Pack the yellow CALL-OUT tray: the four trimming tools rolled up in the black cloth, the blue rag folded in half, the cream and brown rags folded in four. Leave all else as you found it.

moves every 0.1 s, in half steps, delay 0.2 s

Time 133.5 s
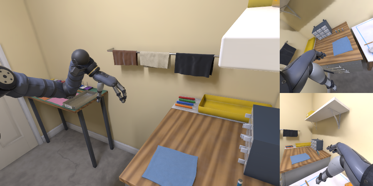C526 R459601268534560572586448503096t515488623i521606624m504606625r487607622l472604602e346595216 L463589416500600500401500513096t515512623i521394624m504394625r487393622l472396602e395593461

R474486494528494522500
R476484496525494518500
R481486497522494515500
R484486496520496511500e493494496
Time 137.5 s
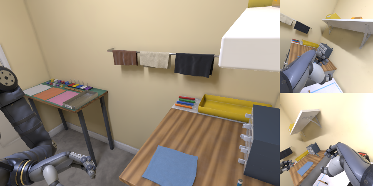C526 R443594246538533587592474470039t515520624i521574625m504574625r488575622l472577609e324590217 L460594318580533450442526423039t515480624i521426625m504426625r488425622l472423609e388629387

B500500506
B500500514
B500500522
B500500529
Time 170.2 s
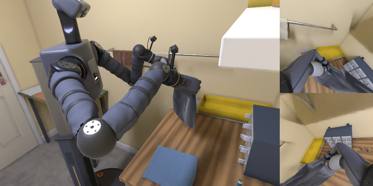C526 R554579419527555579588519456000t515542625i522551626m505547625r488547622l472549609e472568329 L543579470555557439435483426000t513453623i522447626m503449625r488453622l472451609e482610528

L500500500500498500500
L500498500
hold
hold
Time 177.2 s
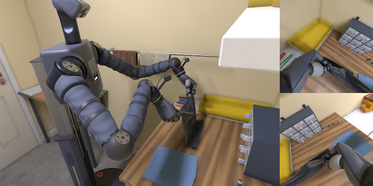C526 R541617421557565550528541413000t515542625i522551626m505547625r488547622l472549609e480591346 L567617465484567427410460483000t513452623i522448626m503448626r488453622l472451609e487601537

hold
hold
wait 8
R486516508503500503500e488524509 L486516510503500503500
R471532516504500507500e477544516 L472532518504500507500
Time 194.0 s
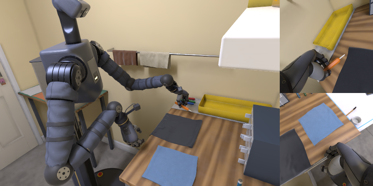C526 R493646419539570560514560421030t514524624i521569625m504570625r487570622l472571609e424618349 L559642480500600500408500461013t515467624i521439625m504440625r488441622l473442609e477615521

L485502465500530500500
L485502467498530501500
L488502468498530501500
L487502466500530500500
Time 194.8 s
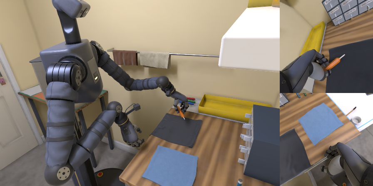C526 R493646419539570560514560421030t514524624i521569625m504570625r487570622l472571609e424618349 L554643465500600500400500504013t515467624i521439625m504440625r488441622l473442609e476616523

L489502472499530498500
L489504472500530500500
L489502474500528500500
L490504476500528500500
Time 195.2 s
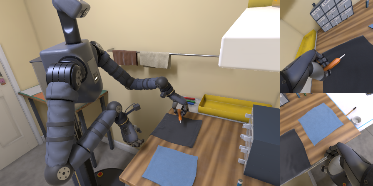C526 R492646419539570560514560421030t514524624i521569625m504570625r487570622l472571609e424619349 L551644458500600500404500527013t515467624i521439625m504440625r488441622l473442609e477615525

L488506478498530501500
L489506480498530501500
L491506482500528500500
L492508484500524500500
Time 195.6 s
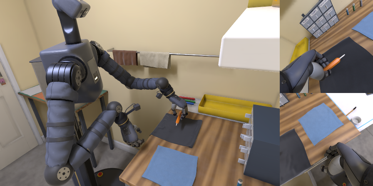C526 R493646419539570560514560421030t514524624i521569625m504570625r487570622l472571609e424619349 L549645453500600500412500548013t515467624i521439625m504440625r488441622l473442609e478614526

L490522484500514500500
L490536486
L493538489
L497530497
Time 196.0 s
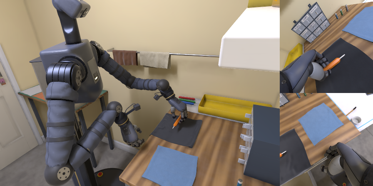C526 R493646419539570560514560421030t514524624i521569625m504570625r487570622l472571609e424619349 L547649449500600500420500560013t515467624i521439625m504440625r488441622l473442609e478614526

L499524498
L500516500
L500508500
Lt499489497i500505498m500506497r500502499
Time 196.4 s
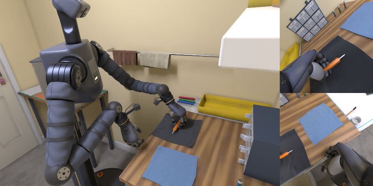C526 R493646419539570560514560421030t514524624i521569625m504570625r487570622l472571609e424619349 L546655448500600500420500560013t515467624i521439625m504440625r488441622l473442609e476616525

hold
hold
hold
L500498500
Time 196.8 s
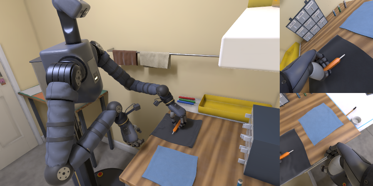C526 R493646419539570560514560421030t514524624i521569625m504570625r487570622l472571609e424619349 L546656448500600500420500560013t515468624i521439625m504440625r488442622l473442609e476616525

Lt499494499i500502500m500502499r500501500
Lt500499500i500500501m500501500r500500501
Lt500501500i500499500m500498500r500498500l500498500
Lt500503500i500497500m500497500r500497499l500497500
Lt500504499i500496499m500496499r500496499l500495500
Lr500496500
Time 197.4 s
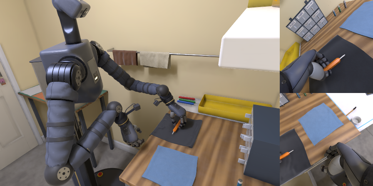C526 R493646419539570560514560421030t514524624i521569625m504570625r487570622l472571609e424619349 L546655448500600500420500560016t515469625i521438626m504439625r487441622l473442609e476616525

Lm500497500r500494500l500492500
Lt500501500l500493500
L500492500i500499501m500498501r500496500
L500478500
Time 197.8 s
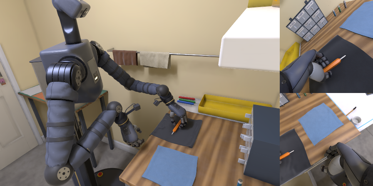C526 R493646419539570560514560421030t514524624i521569625m504570625r487570622l472571609e424619349 L546655448500600500420500560023t515473624i521434625m504435624r487436621l473436609e476616525

L501468504
L504466507m500499500
L504468509
L504466509
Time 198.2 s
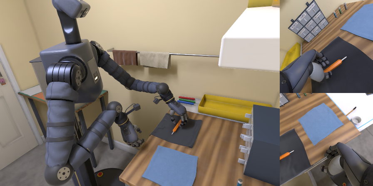C526 R493646419539570560514560421030t514524624i521569625m504570625r487570622l472571609e424619349 L546651449500600500420500560025t515474624i521433626m504433625r487432621l473431609e477615525

L504474509
L503488503
L500498500
hold
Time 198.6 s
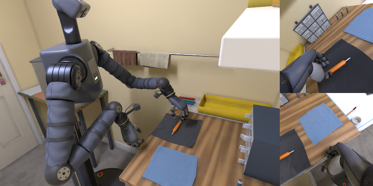C526 R493646419539570560514560421030t514524624i521569625m504570625r487570622l472571609e424618349 L547645451500600500420500560026t515474624i521433626m504433625r487432621l473431609e479613526

hold
L504494514500488500500
L507490525500474500500t500501500i500499500l500499500
L510490530500468500500
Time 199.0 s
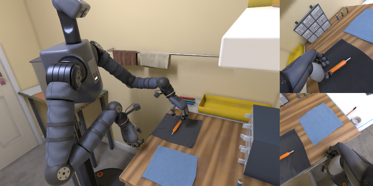C526 R493646419539570560514560421030t514524624i521569625m504570625r487570622l472571609e424619349 L547644451500600500419500559026t515474624i521433626m504433625r487432621l473431609e479613526

L511490532500468500500
L511490532500470500500
L511492532500470500500m500499500
L512494532500470500500
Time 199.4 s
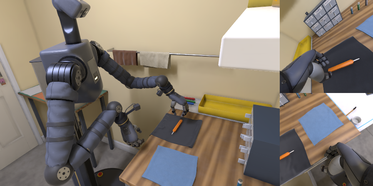C526 R492646419539570560514560421030t514524624i521569625m504570625r487570622l472571609e424619349 L550642458500600500408500538027t515474624i521432626m504433625r487432621l473430609e477614527

L513494534500470500500e501498502
L513494534500470500500
L513494536500468500500i500499500r500499500l500499500
L513496536502468499500
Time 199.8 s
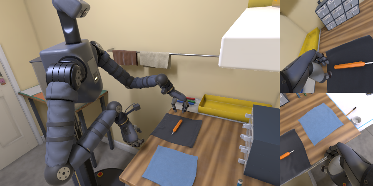C526 R493646419539570560514560421030t514524624i521569625m504570625r487570622l472571609e424618349 L552640465500600500401500516027t515474624i521432626m504432625r487432621l473430609e476615527

L515498535502470499500
L516498537501470502500
L516498537501470502500t500501500
L516498537500470500500
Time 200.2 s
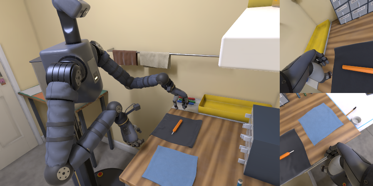C526 R492646419539570560514560421030t514524624i521569625m504570625r487570622l472571609e424618349 L556640473500600500400500492028t515474624i521431626m504432625r487431621l473429609e476615527

L517500541502470499500
L520500544502470499500
L523500548500470500500
L524502552500470500500
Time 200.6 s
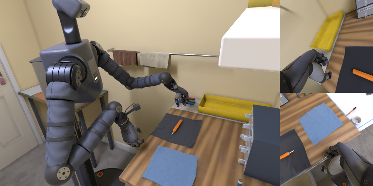C526 R492646419539570560514560421030t514524624i521569625m504570625r487570622l472571609e424618349 L559639482500600500405500470029t515475624i521431626m504432625r487431621l473429609e477615526

L525504556500468500500
L525506556500468500500e514488505
L527506555502470499500
L527506555502470499500
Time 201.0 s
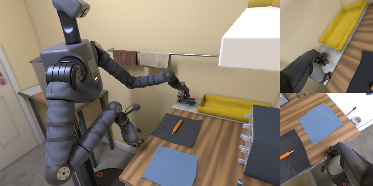C526 R493646419539570560514560421030t514524624i521569625m504570625r487570622l472571609e424618349 L565640494500600499415499448029t515475624i521431626m504432625r487431621l473429609e479614525

L524508552500470500500
L522508546500470500500
L519510541502470499500
L515510533502470499500
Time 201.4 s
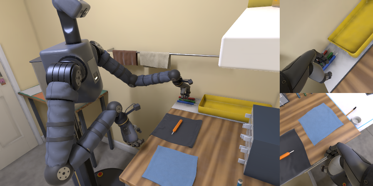C526 R493646419539570560514560421030t514524624i521569625m504570625r487570622l472571609e424618349 L570642505500600499429499430029t515475624i521431626m504432625r487431621l473429609e482611525

L512512524500470500500
L508520514500478500500
L504528509502488499500
L503536505
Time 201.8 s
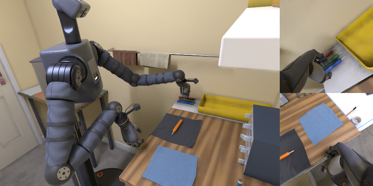C526 R493646419539570560514560421030t514524624i521569625m504570625r487570622l472571609e424618349 L573644512500600499447499415029t515475624i521431626m504432625r487431621l473429609e485608522

L501538502
L500528500
L499516498
L497512497
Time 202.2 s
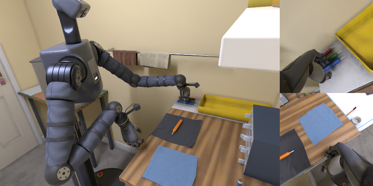C526 R493646419539570560514560421030t514524624i521569625m504570625r487570622l472571609e424618349 L574652513500600500449500414029t515475624i521431626m504432625r487431621l473429609e485609520

L495512495
L494510491
L493508489
L492506486
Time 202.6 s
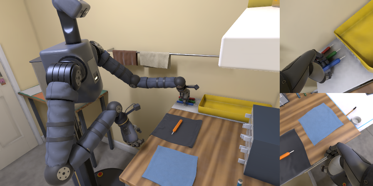C526 R493646419539570560514560421030t514524624i521569625m504570625r487570622l472571609e424618349 L573655512500600500449500414029t515475624i521431626m504432625r487431621l473429609e485610519

L492504486
L496502491
L497500497
hold
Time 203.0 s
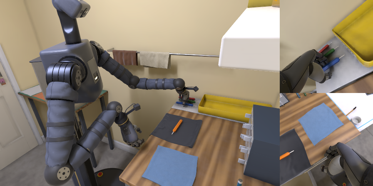C526 R493646419539570560514560421030t514524624i521569625m504570625r487570622l472571609e424618349 L572656509500600500449500414029t515475624i521431626m504432625r487431621l473429609e484611518

hold
hold
Lt500495500i500506500m500505500r500505500l500505500
hold
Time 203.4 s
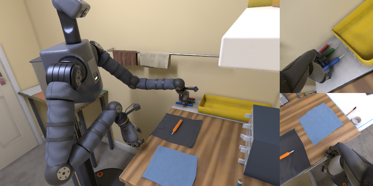C526 R493646419539570560514560421030t514524624i521569625m504570625r487570622l472571609e424618349 L572656509500600500449500414029t515475624i521431626m504432625r487431621l473429609e483611518

Li500506500m500505500r500505500l500505500
Lt500496500i500506500m500505500r500505500l500505500
Li500506500m500505500r500505500l500505500
Lt500496500i500507499m500505500r500505500l500505500
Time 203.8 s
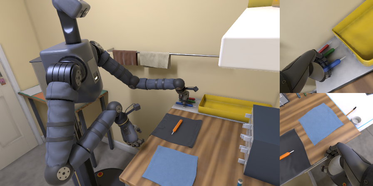C526 R493646419539570560514560421030t514524624i521569625m504570625r487570622l472571609e424618349 L572656509500600500449500414018t515470624i521437626m504437625r487436621l473435609e483611518

Lt500497500i500503499m500500499r500506500l500506500
Lt501492498i499504498m500500499r500505500
Lt501487496i499505498m500501499r500501500
Lt501486496m500502499r500502499
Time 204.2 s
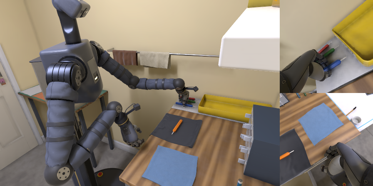C526 R492646419539570560514560421030t514524624i521569625m504570625r487570622l472571609e424618349 L572656509500600500449500414015t515471625i521441626m504440625r487442622l472442609e483611518

Li500508497m500503499l500502500
Li500509497
Lr501502499
hold
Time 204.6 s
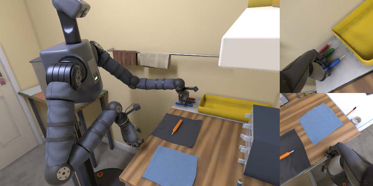C526 R492646419539570560514560421030t514524624i521569625m504570625r487570622l472571609e424618349 L572656509500600500449500414013t515469624i521440626m504440625r487442622l472444609e483611518

hold
L499488498
L499476496
L497470495
L494468493
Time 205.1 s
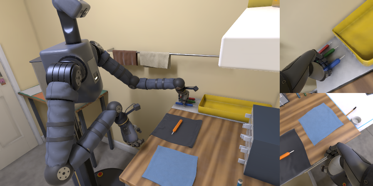C526 R493646419539570560514560421030t514524624i521569625m504570625r487570622l472571609e424618349 L571654509500600500449500414013t516469624i521440626m504441625r488443622l472445609e483611518

L496468493
L496470493e506492507
L497482495t499488497
L500494500
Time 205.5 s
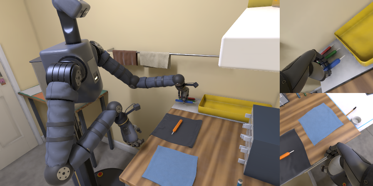C526 R492646419539570560514560421030t514524624i521569625m504570625r487570622l472571609e424618349 L571648507500600500449500414013t516469624i521440626m504441625r488443622l472445609e484610518

hold
L500500500
L499498496
L492496486501510496500
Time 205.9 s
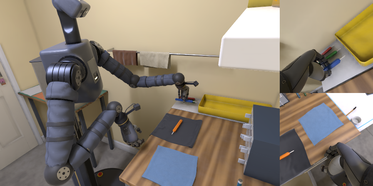C526 R493646419539570560514560421030t514524624i521569625m504570625r487570622l472571609e424618349 L570646507500600500449500414013t515469625i521440626m504441625r488442622l472445609e485610519

L485494473502522491500
L481496468501528489500
L483494465501528489500
L483496465501528489500
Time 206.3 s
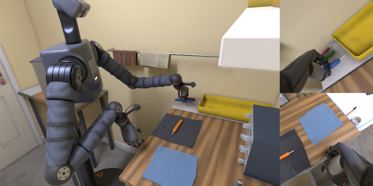C526 R493646419539570560514560421030t514524624i521569625m504570625r487570622l472571609e424618349 L569645503504600501440503420013t515469625i521440626m504441625r488442622l472445609e482612520

L483496467503528489500
L481496468504528491500
L481496468502528491500
L483496467501526489500
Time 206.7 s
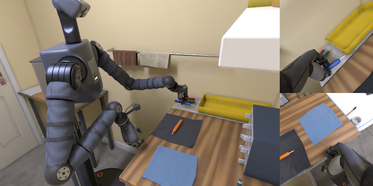C526 R493646419539570560514560421030t514524624i521569625m504570625r487570622l472571609e424618349 L565644495513599502425511435013t515469625i521440626m504441625r488442622l472445609e476616524

L484498469501526489500t499488496i500507498
L484496469501528489500
L482498470502528491500
L482498472504528491500e486502526
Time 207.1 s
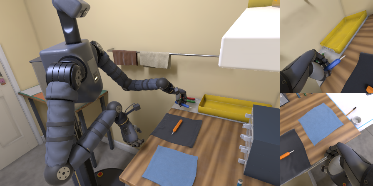C526 R493646419539570560514560421030t514524624i521569625m504570625r487570622l472571609e424618349 L562643488520598500414518452013t515469625i521440626m504441625r488442622l472445609e471618528

L484498471503528489500e487500528
L484498471501526489500e486500524
L482498472501526489500
L482498472501528489500
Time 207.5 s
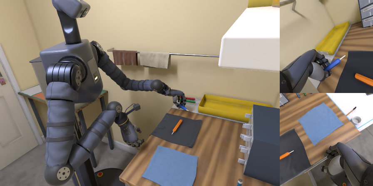C526 R492646419539570560514560421030t514524624i521569625m504570625r487570622l472571609e424618349 L558643481528596497408526471013t515469624i522440626m504441625r488442622l472445609e467619533

L484500471502528491500
L485500473502528491500
L485498473503528489500
L485498473503526489500
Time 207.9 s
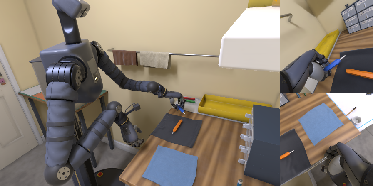C526 R492646419539570560514560421030t514524624i521569625m504570625r487570622l472571609e424618349 L555643475533594492406533491013t515469624i522440626m504441625r488442622l472445609e464619538

L483500473501526489500
L483500473501528489500
L483500473502528491500
L485500475502528491500
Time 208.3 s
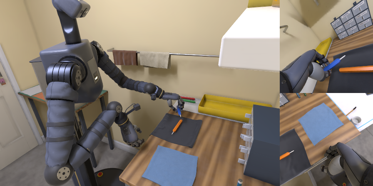C526 R493646419539570560514560421030t514524624i521569625m504570625r487570622l472571609e424618349 L551642469539591487409541511013t515469624i522440626m504441625r488442622l472445609e462618542

L485500475501528489500
L485500475501528489500e506484521
L483500473502528491500e509482520
L486500477504526491500e509484518
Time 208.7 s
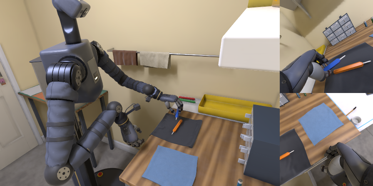C526 R493646419539570560514560421030t514524624i521569625m504570625r487570622l472571609e424618349 L548642463543588480417547531013t515469624i522440626m504441625r488442622l472445609e462616546

L485502475503526489500
L485506473502522491500
L483514473501516496500
L483532475499510498500
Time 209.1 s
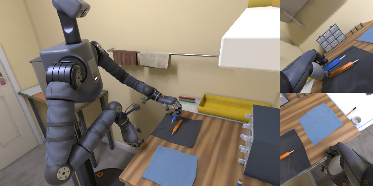C526 R493646419539570560514560421030t514524624i521569625m504570625r487570622l472571609e424618349 L545643457545585473429552548013t515469624i522440626m504441625r488442622l472445609e464613550

L486548477
L490542486
L497526495
L500514500
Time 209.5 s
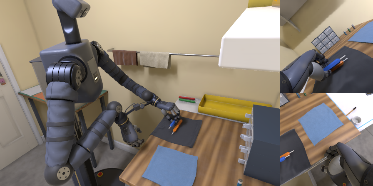C526 R493646419539570560514560421030t514524624i521569625m504570625r487570622l472571609e424618349 L541650451544585471433553552013t515469624i522440626m504441625r488442622l472445609e462616547

L501510502
L501506502
hold
hold
